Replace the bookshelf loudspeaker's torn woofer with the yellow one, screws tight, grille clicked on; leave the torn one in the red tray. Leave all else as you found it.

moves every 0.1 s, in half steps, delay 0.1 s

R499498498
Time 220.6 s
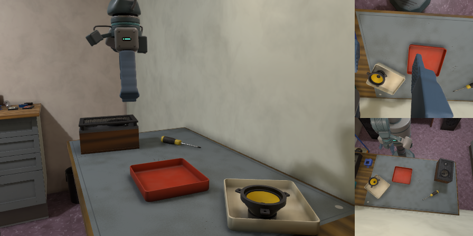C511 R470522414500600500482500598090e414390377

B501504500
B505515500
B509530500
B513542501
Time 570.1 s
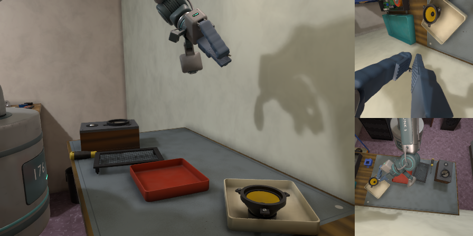C511 R530499436553562442508564576007e434401431

R513540463542544486500
R513540463540546486500
R512536465536544488500
R506522478522528491500
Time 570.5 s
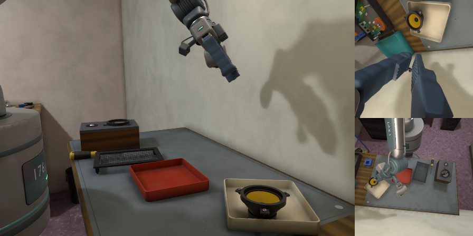C511 R534510427540576448547532582007e440403427

hold
hold
hold
hold
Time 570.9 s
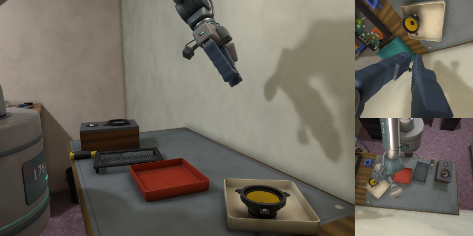C511 R534512426538578450554525580007e442404425

hold
R497498499
R498498501
hold
hold
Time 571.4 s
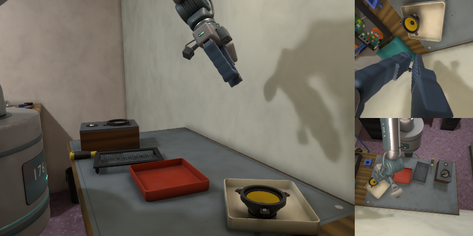C511 R535512426538578450554525580007e442404425

hold
R504516483515522494500
R510534470530544488500
R515540462535550486500
R514538464535552486500
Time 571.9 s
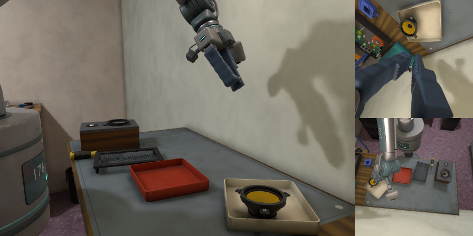C511 R536516423533582453567515573007e445406423

R510538466533552487500
R513538467531552486500
R515538466531554486500
R513538467531554486500
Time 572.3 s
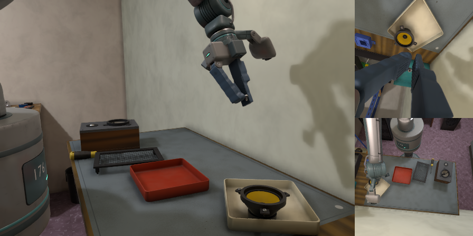C511 R539524417526589462589494546007e451409418

R513536467529554486500
R513536467527554487500
R515538468525556488500
R515536468525556488500
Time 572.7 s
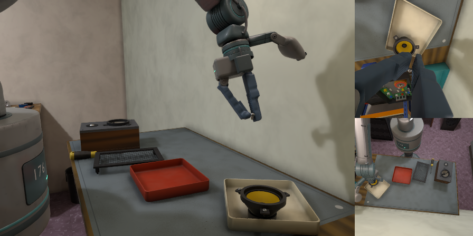C511 R543534408521594474597477497007e457413411

R513536469526556490500
R513536467526556490500
R515538468525556488500
R515536468523556489500
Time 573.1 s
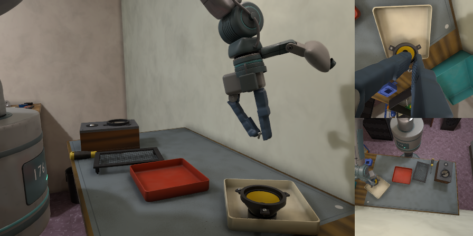C511 R546543401520597484584475451007e463417405

R513536469522556489500
R513538469520554490500
R511540474519546493500
R509538479515536494500
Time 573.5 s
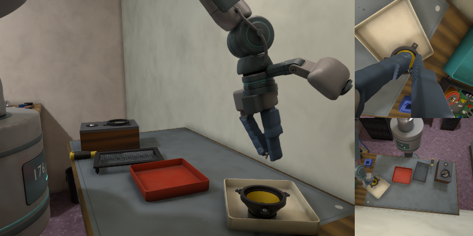C511 R550552394523597492553481417007e467423399

R506538487507522495500
R502536493503512497500
R499530498
R497524499
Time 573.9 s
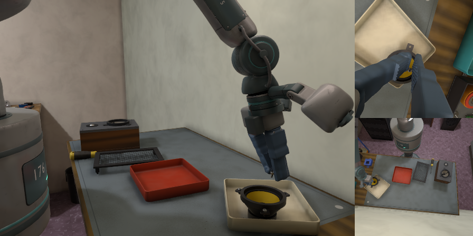C511 R552561391524597495535486407007e471429396

hold
R496502501500500500500
hold
hold
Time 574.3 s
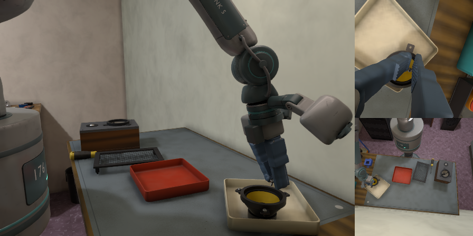C511 R552565391525597495535486407007e473431395

hold
R498496501
hold
R499494503
hold
R497496503
hold
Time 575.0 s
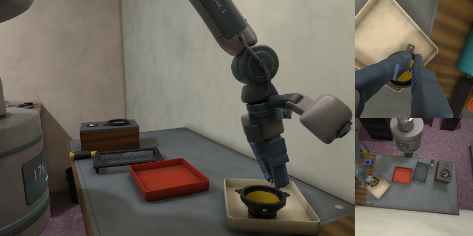C511 R552564391524597495535486407007e473431396

hold
R508500503
R517502506
R524504507
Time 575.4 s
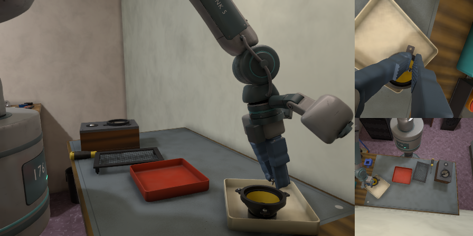C511 R553565392524597495535486407007e473431396

R529504508
R527506509
R524506507
R515508505
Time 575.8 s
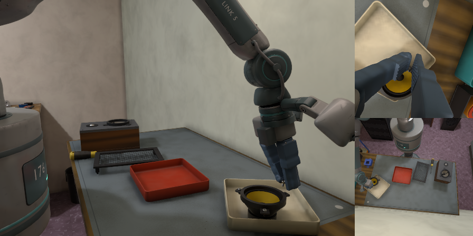C511 R560566393524597495535487407007e476436397

R505510502
R501508502
R500506500
hold
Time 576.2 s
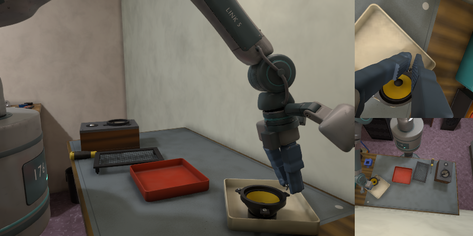C511 R561569394524597495535486407007e477439397

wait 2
R496498501
hold
R497500503
hold
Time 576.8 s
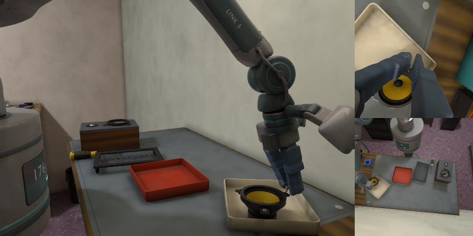C511 R561570394524597495535486407007e478440397

R496498501
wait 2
R498496501
hold
R498498501
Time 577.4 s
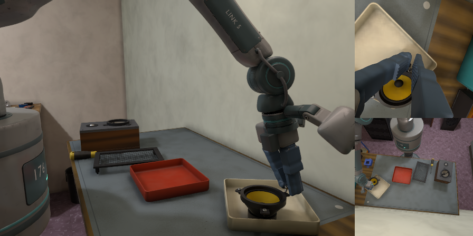C511 R561570394524597495535486407007e478440397

hold
R496500501
R497500503
R499502503
R498500501
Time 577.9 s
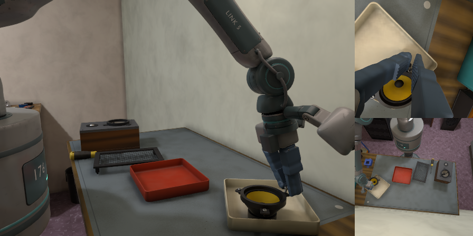C511 R561570394524597495535486407007e478440397

R496500501
R496500501
hold
R498500501
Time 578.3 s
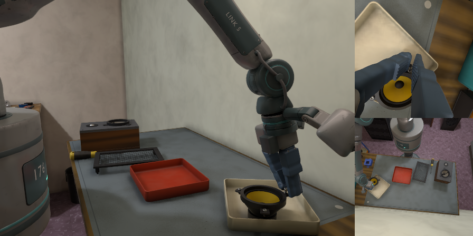C511 R561571394524597495535486407007e478441398

hold
R499500503
hold
R496500501
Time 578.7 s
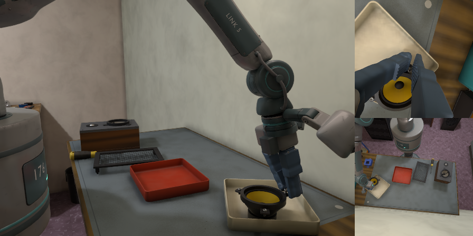C511 R561572394524597495535486407007e478441398

hold
R498496501
R498496501
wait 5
R498498501
hold
hold
R496500501
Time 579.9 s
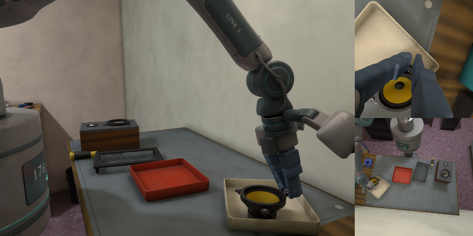C511 R561572394524597495535486407007e478441398

hold
R498496501
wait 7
R497496499
hold
hold
R497498499
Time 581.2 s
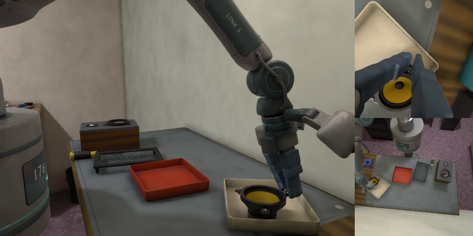C511 R561572394524597495535486407007e478441398

R499498498
hold
R497496499
hold
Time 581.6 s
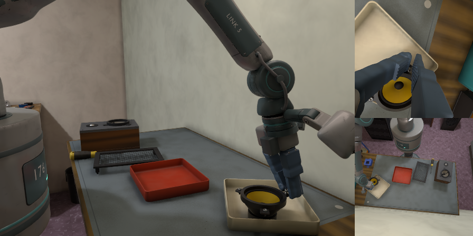C511 R561572394524597495535486407007e478441397

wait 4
R499498503
hold
R498498501
R498500501
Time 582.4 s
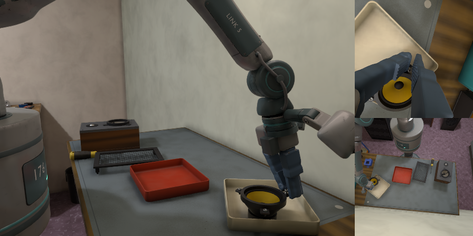C511 R561572394524597495535486407007e478441397

hold
R498496501
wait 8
R496496501
hold
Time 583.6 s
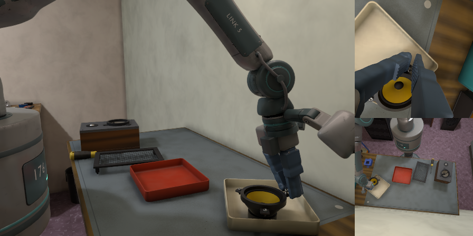C511 R561572394524597495535486407007e478441397

hold
R498496501
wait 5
R500498500
R501498502
hold
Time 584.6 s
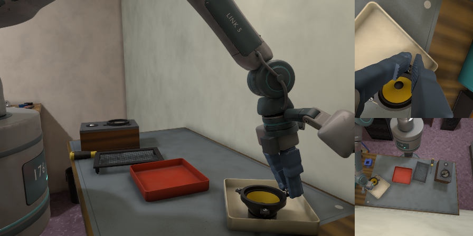C511 R561571394524597495535486407007e478441397

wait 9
R496496500
hold
hold
hold
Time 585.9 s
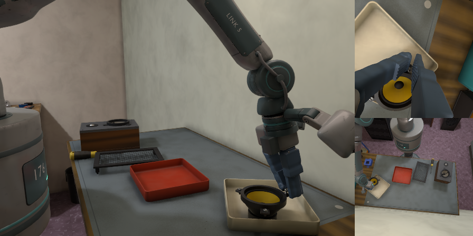C511 R561571394524597495535486407007e478441397

R496496500
hold
hold
R496498500
hold
